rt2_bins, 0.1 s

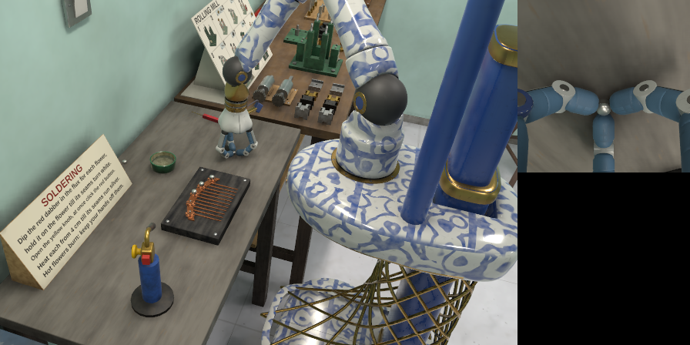R 414 -91 0, 0 1 -100, -58 82 1, 12, tips 0 -13 133, 12 7 133, -12 7 133. Base. Camera 59 994 821, 20 -77 -61, -95 -30 6

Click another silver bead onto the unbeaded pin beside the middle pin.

0 128 128 128 128 128 128 251 128 129 128 126 127 128 129 127 128 128 128 128
